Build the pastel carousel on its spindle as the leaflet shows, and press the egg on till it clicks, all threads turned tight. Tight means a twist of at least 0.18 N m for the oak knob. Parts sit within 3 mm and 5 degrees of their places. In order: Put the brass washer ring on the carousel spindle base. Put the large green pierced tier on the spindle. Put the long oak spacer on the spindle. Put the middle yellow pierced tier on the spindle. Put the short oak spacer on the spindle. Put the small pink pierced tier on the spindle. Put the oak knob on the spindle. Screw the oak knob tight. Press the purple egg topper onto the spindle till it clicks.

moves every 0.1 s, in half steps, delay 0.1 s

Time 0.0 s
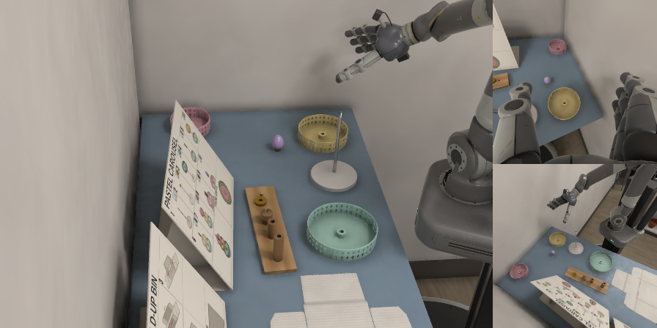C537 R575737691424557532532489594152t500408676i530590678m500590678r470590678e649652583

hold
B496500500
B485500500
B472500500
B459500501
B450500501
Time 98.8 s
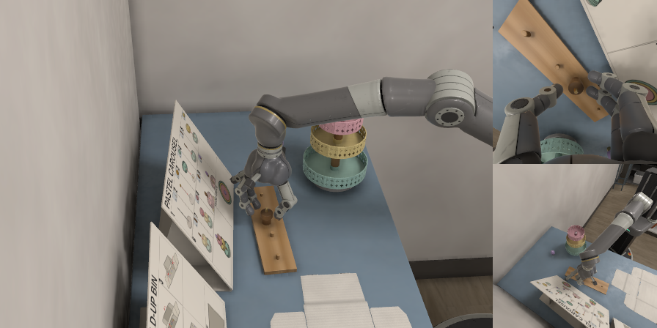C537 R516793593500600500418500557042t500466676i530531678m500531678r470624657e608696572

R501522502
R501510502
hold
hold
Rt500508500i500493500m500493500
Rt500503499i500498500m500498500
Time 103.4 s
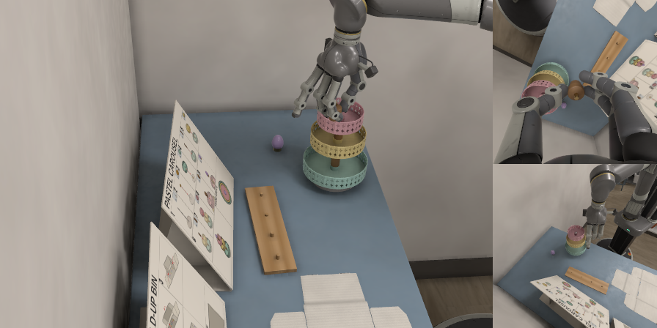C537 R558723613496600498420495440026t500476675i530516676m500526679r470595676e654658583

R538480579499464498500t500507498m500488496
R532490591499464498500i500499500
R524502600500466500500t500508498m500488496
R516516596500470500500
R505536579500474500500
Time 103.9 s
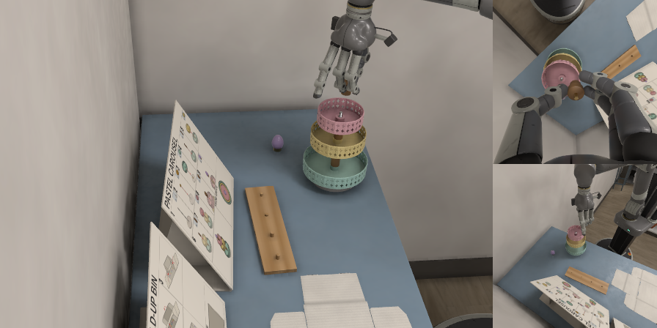C537 R566722638497600495444495417026t500476676i530515676m500525678r470595676e653659591

R498546554500482500500
R498542524500492500500t500507498i500501500m500490497
R501530504t500506498
R502514499501498502500i500502500
hold
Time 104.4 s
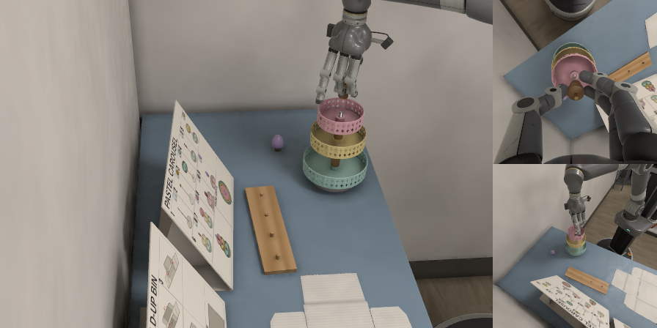C537 R566731645497600495452494412026t500476676i530516676m500525678r470595676e650661595

Rm500489497
Rt500507498i500499500
R499504498t500508498m500488497
R499516498502500499500
R499526498503500498500t500507498m500488496
R498532497506500498500t500506498m500489497
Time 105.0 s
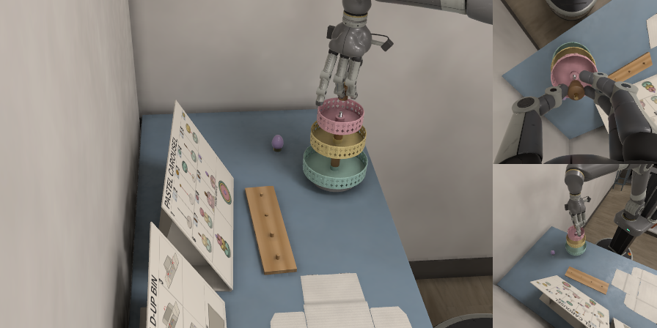C537 R566734645498600496452495412026t500477676i530516676m500526679r470595676e650661594

R498532497t500505498i500501500m500490497
R499526498503500498500
R500522500t500504499i500502501
R500516500t500505499
R502510499t500506498i500500501m500489496e497500492
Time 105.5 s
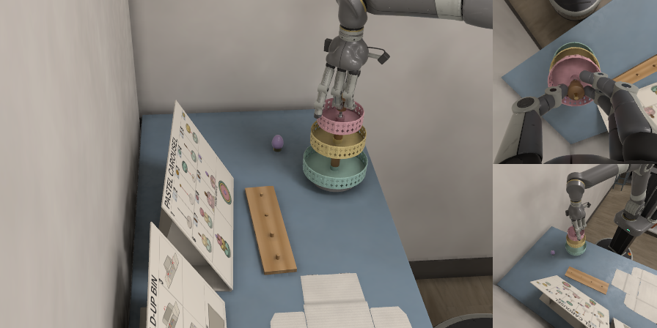C537 R565741644500600499452499412026t500476676i530517676m500526679r470595676e649661594

R502510499m500490497
R500510500t500506498
Rt500505498i500500499m500491497
Ri500501500m500492498
R500500500t500505499
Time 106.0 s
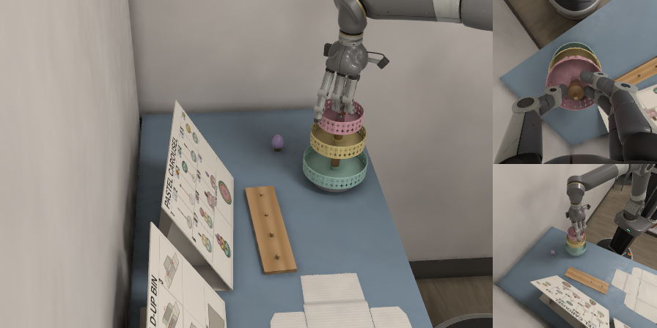C537 R565744644500600499452499412026t500476676i530517677m500525678r470595676e648661593

Rt500506498m500490497
R500504500t500507498i500499500m500489497
R502508499503500500500
R502510499503520500500i500499499
R502506499502558499500m500490497
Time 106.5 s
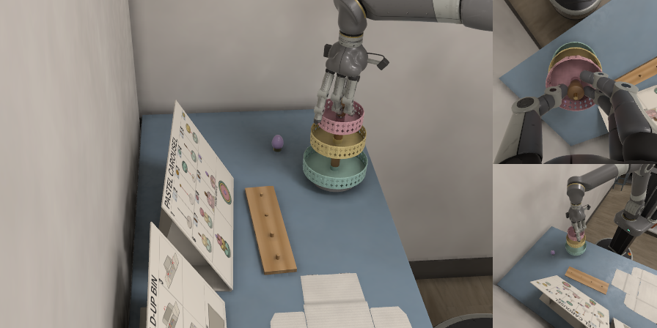C537 R565745644499600500450499413026t500476676i530517677m500525679r470595676e648661592

R502502499500588500500t500506498m500491497
R500502497500598500500
R502502499500600500500t500507498m500489497
R502502499499600498500i500499500m500488497
R500502497499600498500t500508498
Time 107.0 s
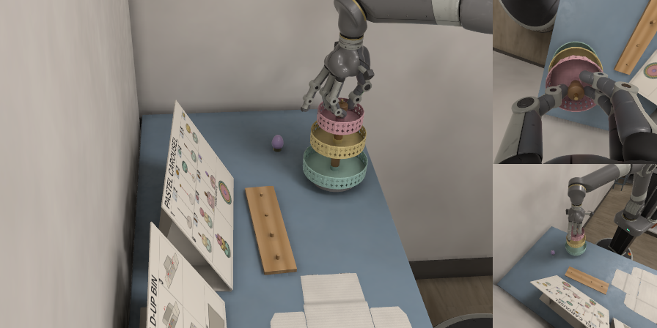C537 R565745644500600500402500480026t500476676i530516676m500526678r470595676e647662589

R500502497500602500500t500507498
R502502499500602500500t500506498m500489497e487504480
R500502500500602500500i500501500
R500502500500602500500t500504499m500489497
R500502500500602500500m500490497
